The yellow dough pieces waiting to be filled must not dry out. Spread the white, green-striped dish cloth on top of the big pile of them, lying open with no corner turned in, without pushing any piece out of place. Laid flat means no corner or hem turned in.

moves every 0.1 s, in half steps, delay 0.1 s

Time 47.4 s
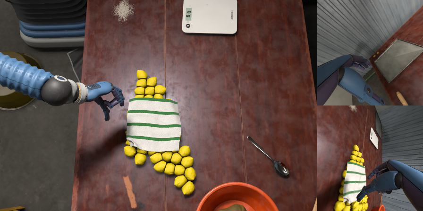C571 R445777343532587463569505572033t515507644i515576642m506534580r491531571e307693388 L518745572500600500400500501116t515527639i523389642m506389642r489388637e444713685

R467458546t499498500i500502500e461490510
R476468533t499495499i500505500e475494507 L499496502
R485478521t500493499i500507500e491494504
R492490510t500490498i500510500e502502499
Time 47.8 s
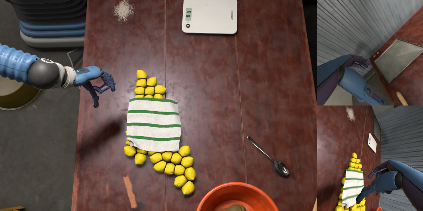C571 R438770351532587463569505572040t515503643i515581642m506534580r491531571e297687391 L518745572500600500400500501116t515527639i523389642m506389642r489389637e444713685

Rt500489498i500510500e505508497
Rt500490502i500511500
Rt500490500i500511500
Rt500487498i500511500
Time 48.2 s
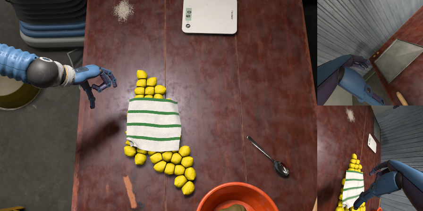C571 R438769352532587464569505572058t515491644i515594643m506534580r491531571e296686392 L518745572500600500400500501116t515527639i523389642m506389642r489389637e444713685

Rt500488496i500510500
Rt500489497i500510500
Rt500493497i500508499
hold
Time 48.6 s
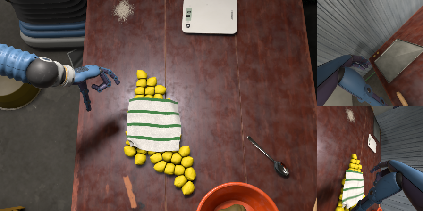C571 R438769352532587464569505572080t515476640i515608643m506534580r491531571e296686392 L518745572500600500400500501116t515527639i523389642m506389642r489389637e444713685

Ri500502500
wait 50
R500496500500502500500t500501501i500499500
R507504488502506501500t500519503i500496500
R518516473505510503500t500522503i500493500
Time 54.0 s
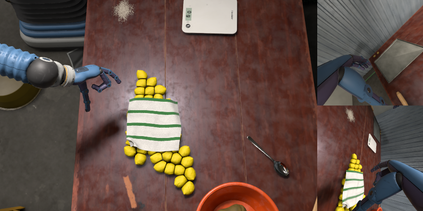C571 R438770351531588464570505571082t515475639i515611642m506534580r491531571e298687391 L518745572500600500400500501116t515527639i523389642m506389642r489389637e444713685

R527526460508514506500t500512501i500490500
R532530450508516506500t500504500i500490500
R534530448508518506500t500504501i500489500
R534530448508518506500t500508501i500490500 L497496503
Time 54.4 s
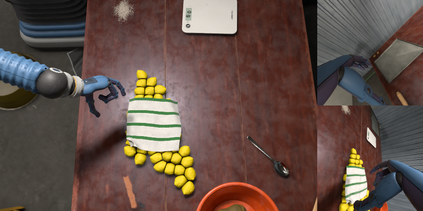C571 R443775343525591466576504565060t515492642i515600642m506534580r491531571e305692388 L518745572500600500400500501116t515527639i523389642m506389642r489388637e444713685

R534530448508520506500i500489500
R534530448508520506500t500503500i500489500e563562481
R532532450507518504500i500489500e558566485
R528536456507516504500t500505499i500489500
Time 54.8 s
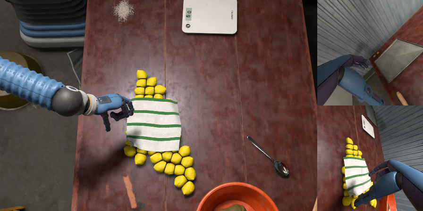C571 R451783332516594470584504554049t514497645i515586642m506534580r491531571e317702384 L518745572500600500400500501116t515527639i523389642m506389642r489389637e444713685

R523536463505512505500t500505500i500489499
R521534468503510503500t500507501i500489500
R517536471501508502500t500509501i500489500
R514536476501506502500t500511501i500489500
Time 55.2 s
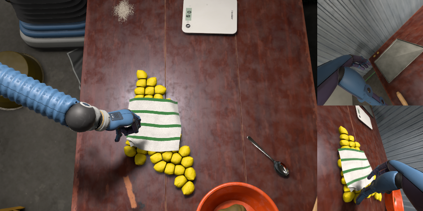C571 R457793322509596474589504545034t515504643i515570642m506535580r491531571e328721382 L518745572500600500400500501116t515527639i523389642m506389642r489389637e444713685

R513534478502506501500t499511501i500495500
R510528483502506501500t499511501i500496500
R504514493500504500500t499500500
R500500500t500502500i501494498m501499498r500500498
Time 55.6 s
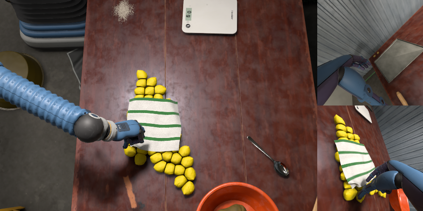C571 R460800318507597475591504542021t515514645i515563642m506536580r491531571e332732382 L518745572500600500400500501116t515527639i523389642m506389642r489388637e444713685

Rt499500500i500498500m501499501r500500499
Rt499504500r500500501
Rt499504500r500500501
hold
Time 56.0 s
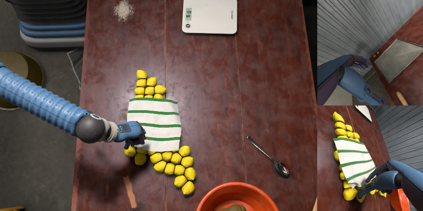C571 R460801317507597475591504541019t516514645i515561642m507536580r491531570e333733382 L518745572500600500400500501116t515527639i523389642m506389642r489388637e444713685

Rt498504500
Rt498504500
Rt498504500
Rt498504500
R497498503t498504500
R497510503t498504500
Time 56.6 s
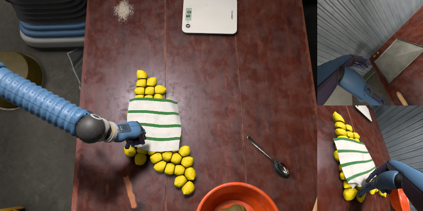C571 R460801317507597475591504542017t516517645i515561643m507536580r491531571e333733382 L518745572500600500400500501116t515527639i523389642m506389642r489389637e444713685

R497520503t498504500
R497524503
R499520502t498504500
R497516505
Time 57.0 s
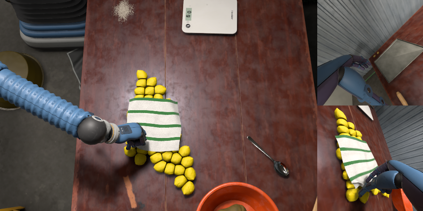C571 R460807317507597475591505541016t517518645i515561643m507536580r491531571e334736382 L518745572500600500400500501116t515527639i523389642m506389642r489388637e444713685

R497512505i500496498m500498499r500500499
Rt498500500i500500499m500498500r500501500
R496498501t498504500i500501500r500500501
Rt499504500i501497499m500498500r500500499
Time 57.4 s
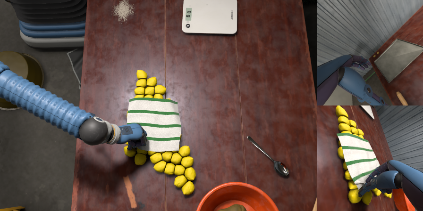C571 R460809317507597475591504541016t516518645i515560642m506536580r491532570e334737382 L518745572500600500400500501116t515527639i523389642m506389642r489389637e444713685

Rt499500500i500500501m500498501r500499500
Rt499503500i500497501
Rt498504500i499498501r500500501
Rt499504500i500495500
Ri500494500
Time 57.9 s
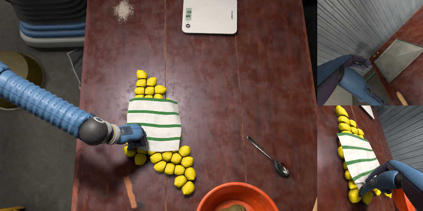C571 R460809317507597475591504541012t516519645i515558643m506536580r491531571e334737382 L518745572500600500400500501116t515527639i523389642m506389642r489389637e444713685

Rt499503500i500494500
Ri500494500
Ri500494499
Ri500494499
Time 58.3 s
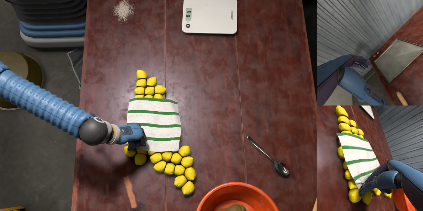C571 R460809317507597475591504541009t516520645i515551643m506536580r491531571e334737382 L518745572500600500400500501116t515527639i523389642m506389642r489388637e444713685

Ri500494500
Rt499503499
Rt498498499i500495500
Rt498503500i500496498m500498500r500500499
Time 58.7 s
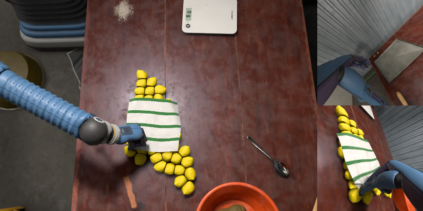C571 R460809317507597475591504541005t516520645i515544643m506536580r491531571e334737382 L518745572500600500400500501116t515527639i523389642m506389642r489388637e444713685

Rt499509500i502491496m500498497r500501497
Rt499516500i502488494m500500496r500500496
Ri502490495r500500496
R497488505t500514500i502490495m501500496r500501496
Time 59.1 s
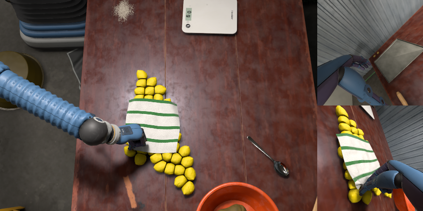C571 R460809317507597475591504541001t516522645i516540641m506536578r491532568e334737382 L518745572500600500400500501116t515527639i523389642m506389642r489388637e444713685

R499478504t500514500i502489495m501500496r500501496
R499470504r500501496
R500468506m500500496r500501497
R499474504m500500496r500501497
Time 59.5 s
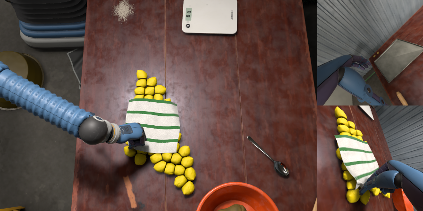C571 R461805318507597475591505542000t516523645i516540641m507537576r491533562e333735382 L518745572500600500400500501116t515527639i523389642m506389642r489389637e444713685

Rr500501497
Rm500500496r500501497
Rr500501498
Rm500500496r500502499
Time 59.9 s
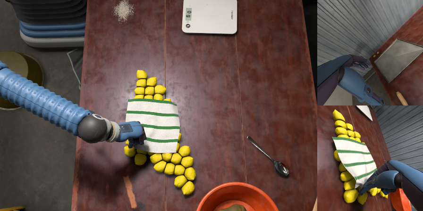C571 R461803318507597475591504541000t516523645i516540641m506537574r491534559e334735382 L518745572500600500400500501116t515527639i523389642m506389642r489388637e444713685

hold
Rt499514500m501500496
hold
hold
Rm500500496
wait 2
R499496504495500505500
R500498506489500513500m500500497
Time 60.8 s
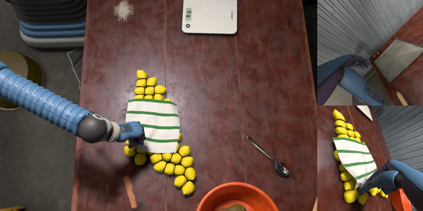C571 R461804318506596474591505541001t516523645i516540641m506538570r491536558e334736382 L518745572500600500400500501116t515527639i523389642m506389642r489389637e444713685

R502500508485500522500
R504500507482500527500
R504502507480500528500
R504502507478500528500
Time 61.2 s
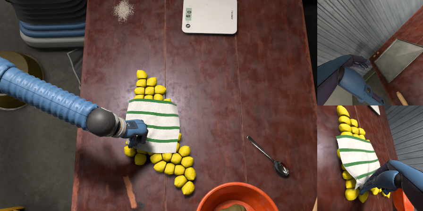C571 R461805318491593464588524540001t516523645i516540641m506538570r491536558e340744383 L518745572500600500400500501116t515527639i523389642m506389642r489389637e444713685

R504502507478500528500
R504502507482500525500
R502498506487500520500
R499496504491500513500
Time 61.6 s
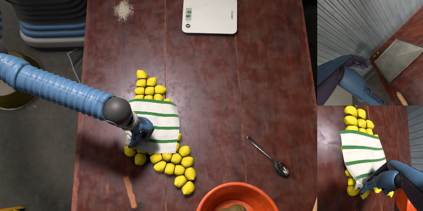C571 R461806318475585453582544536001t516523645i516540642m506538570r491536558e346748385 L518745572500600500400500501116t515527639i523389642m506389642r489389637e444713685

hold
hold
hold
hold
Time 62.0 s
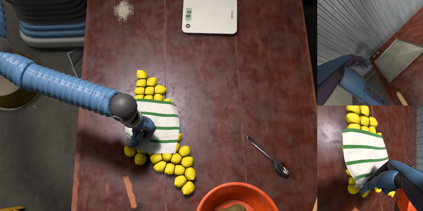C571 R461805318471581450580550534001t516523645i516540642m506538570r491536558e349750385 L518745572500600500400500501116t515527639i523389642m506389642r489389637e444713685

R499496502
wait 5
Rt500514500
Rt500512500i502493496m500499499r500499501
Rt499507500i500506499m500497504r500498506
Rt499502499i499516500m500495507r500495509
Rt499500499i499516500m500496507r500497509
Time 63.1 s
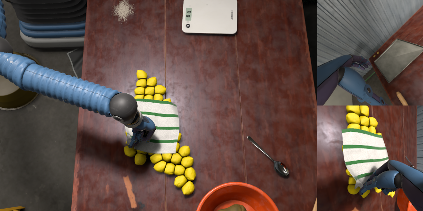C571 R461806318471581450580550534000t516525645i516542642m506537571r491535560e349750385 L518745572500600500400500501116t515527639i523389642m506389642r489388637e444713685

Ri499513501m500498507r500499507
Ri500504501m501499505r500500504
R497482503t499497500i500504501m500500503
R495466505t499498500i500501500m500500503
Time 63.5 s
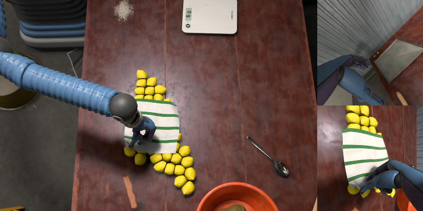C571 R461806318471581450580550534006t516525644i515559642m506534577r491532570e349750385 L518745572500600500400500501116t515527639i523389642m506389642r489388637e444713685

R492446510t498495500i499504500
R489432515t498499500i499500500
R481424523501500498500t499496499i500504500m500500503
R472426536505500495500t499499499i500501500
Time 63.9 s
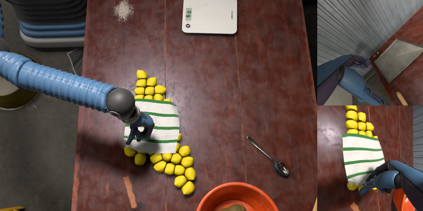C571 R460794321471581450580550534011t516522644i515561642m506534578r491531571e345744384 L518745572500600500400500501116t515527639i523389642m506389642r489389637e444713685

R460430546508502490500t499495499i500504500
R451436556509500485500t499498499i500499500
R444436562511500485500t499494499i500503500
R442436565512500484500t499497499i500499500m500501502e419382505
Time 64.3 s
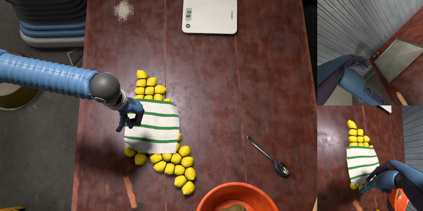C571 R452781331477585453583542536012t517522644i515564642m506534579r491531571e327721382 L518745572500600500400500501116t515527639i523389642m506389642r489388637e444713685

R448442561513500486500t499493499i500503500e431404512 L499498502
R454450553511500487500t499497499i500499500e441428513
R465462540510502489500t499494499i500503500m500500502
R474470527t499491499i500505500 L498494501
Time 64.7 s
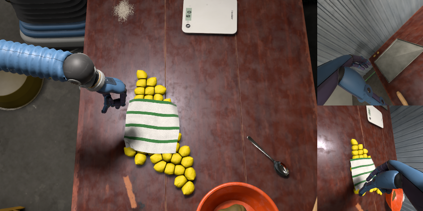C571 R444772342485590458586532539015t517520644i515566642m506534580r491531571e315705384 L518746572500600500400500500116t515527639i523389642m506389642r489389637e444714685

R485484514503500497500t499487498i500509500
R494492508t499486498i500511500
R497494503502500499500t499486498i500511500
Rt499485497i500511499 L499496502
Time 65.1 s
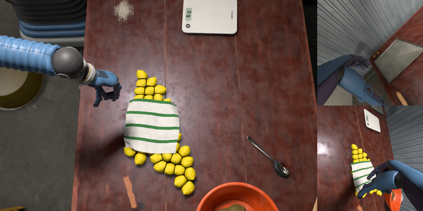C571 R440768346488591461587528539027t517512644i515574643m506534581r491531571e310700385 L518745572500600500400500501116t515527639i523389642m506389642r489389637e444713685

Rt499486497i500511500m500500499
Rt499487498i500511500m501500499
Rt499488501i500511500
Rt499489500i500511500
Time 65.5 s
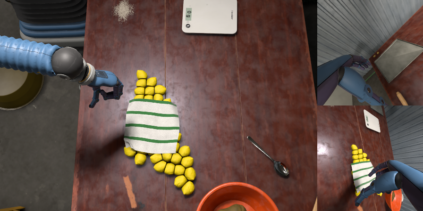C571 R440768346488592462587528539050t516496642i515589642m506534581r491531571e310700385 L518745572500600500400500501116t515527639i523389642m506389642r489388637e444713685

Rt500488499i500511500
Rt500488497i500510500
Rt500488497i500510500
Rt500491497i500508500
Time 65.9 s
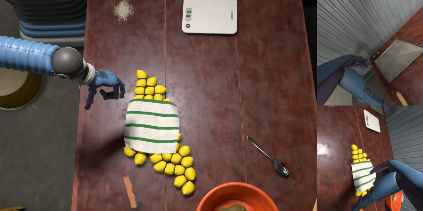C571 R440768346488592462587528539071t515482642i515603642m507534581r491531571e310700385 L518745572500600500400500501116t515527639i523389642m506389642r489388637e444713685

hold
hold
hold
hold
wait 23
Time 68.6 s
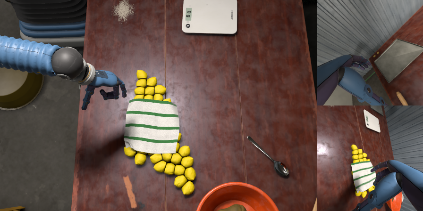C571 R440768346488592462587528539084t515473639i515611642m507534581r491531571e310700385 L518745572500600500400500501116t515527639i523389642m506389642r489389637e444713685

hold
hold
hold
hold
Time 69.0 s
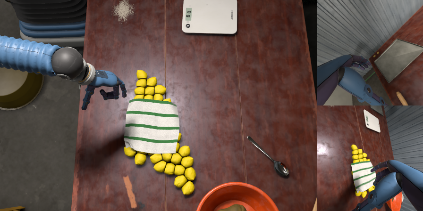C571 R440768346488592462587528539084t515473639i515611642m507534581r491531571e310700385 L518745572500600500400500501116t515527639i523389642m506389642r489389637e444713685

hold
hold
hold
hold
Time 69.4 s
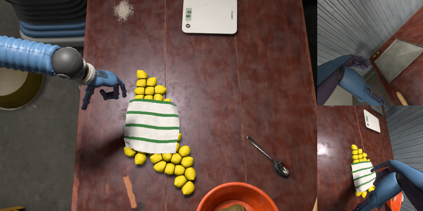C571 R440768346488592462587528539084t515473639i515611642m507534581r491531571e310700385 L518745572500600500400500501116t515527639i523389642m506389642r489388637e444713685

hold
hold
hold
hold
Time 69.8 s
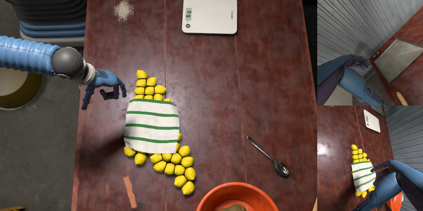C571 R440768346488592462587528539084t515473639i515611642m507534581r491531571e310700385 L518745572500600500400500501116t515527639i523389642m506389642r489389637e444713685

hold
hold
hold
hold
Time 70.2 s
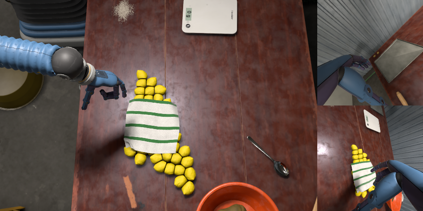C571 R440768346488592462587528539084t515473639i515611642m507534581r491531571e310700385 L518745572500600500400500501116t515527639i523389642m506389642r489389637e444713685

hold
hold
hold
hold
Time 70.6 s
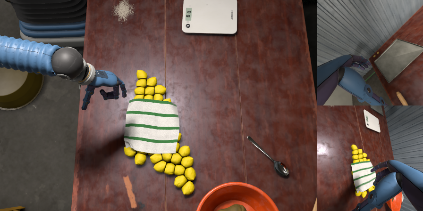C571 R440768346488592462587528539084t515473639i515611642m507534581r491531571e310700385 L518745572500600500400500501116t515527639i523389642m506389642r489389637e444713685

hold
hold
hold
hold
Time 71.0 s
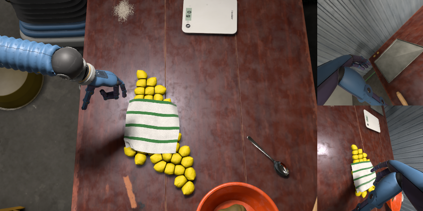C571 R440768346488592462587528539084t515473639i515611642m507534581r491531571e310700385 L518745572500600500400500501116t515527639i523389642m506389642r489388637e444713685

done
